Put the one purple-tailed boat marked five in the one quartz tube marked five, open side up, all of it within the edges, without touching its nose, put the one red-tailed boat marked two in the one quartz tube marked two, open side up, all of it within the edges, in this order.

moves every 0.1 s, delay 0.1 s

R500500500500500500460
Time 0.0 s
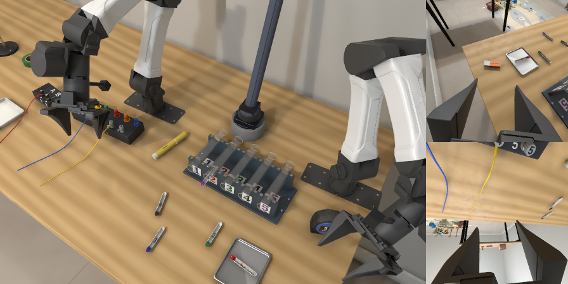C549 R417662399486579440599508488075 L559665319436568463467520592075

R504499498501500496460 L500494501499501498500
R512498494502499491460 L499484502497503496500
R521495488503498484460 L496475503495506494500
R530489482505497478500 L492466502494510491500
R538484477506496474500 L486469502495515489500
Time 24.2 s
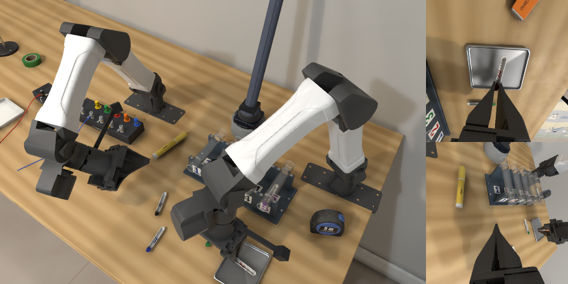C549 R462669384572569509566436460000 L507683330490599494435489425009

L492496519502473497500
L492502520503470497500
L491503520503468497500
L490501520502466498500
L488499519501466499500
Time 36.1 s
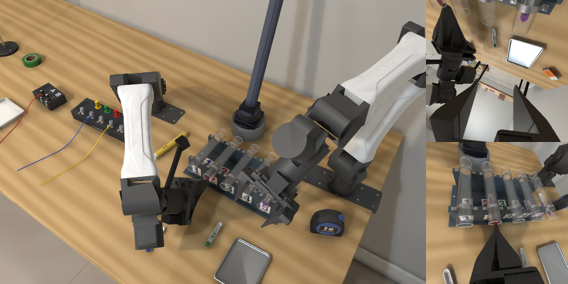C549 R500678375563567539576456453000 L516652340435563457570528434070

hold
R501504504501499500500
R497502495498504496500
R494496491493505492500
R491489488487505489500
R491487488483504488500
R493485488481503489500
R496485489483502491500
hold
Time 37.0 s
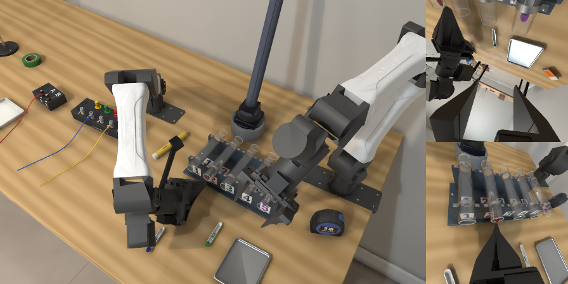C549 R497678374570564532570448451000 L516652340435563457570528434070

R500490494
hold
hold
hold
hold
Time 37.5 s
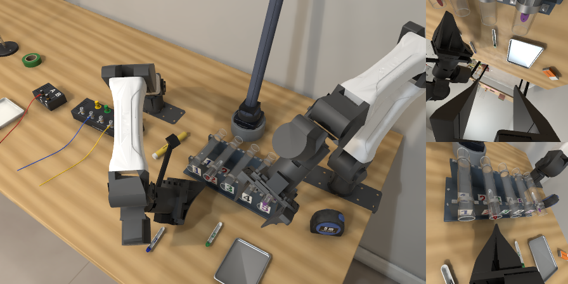C549 R497677372572564528568443454000 L516652340435563457570528434070

R502493507499498501500
R504497516504495504500
R504497517505494505500
R502497516
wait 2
R499498507501498503500
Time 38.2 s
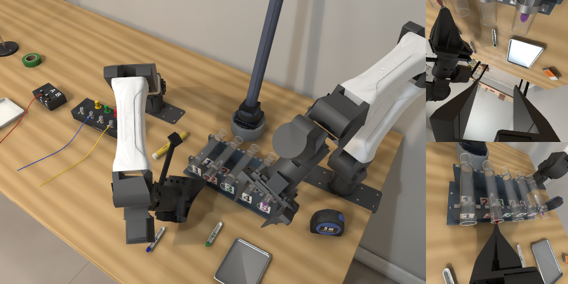C549 R499677375570564532571446455000 L516652340435563457570528434070

hold
hold
R505493508502498499500
R510489510503498497500
R509490514504497499500
R507494515504495502500
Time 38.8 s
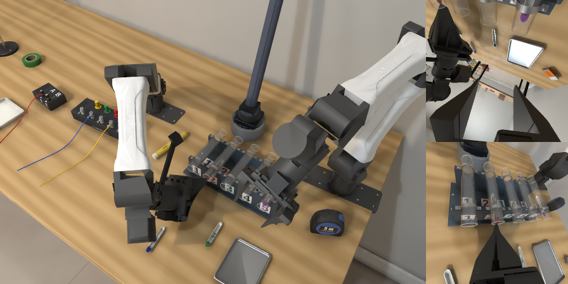C549 R499677376569564533571447455000 L516652340435563457570528434070

R506498511501495503500
R505502506497496503500
R504503504
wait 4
R500499498496500499500
R496494490495504496500
R489486478490507494500
R481477466484510495500
R468468463483511502500
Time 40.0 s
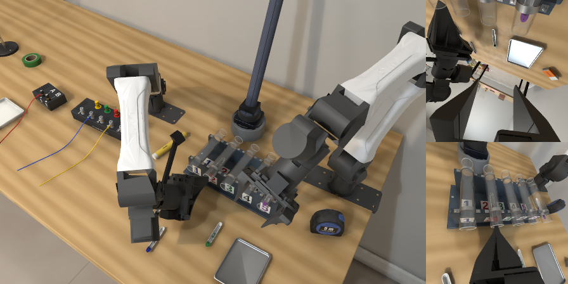C549 R499677376569564534571447455000 L516652340435563457570528434070

R457460464483511510540
R455456470484509515540
R459460481487507517540
R469470493493505514540
R480481500497503510528
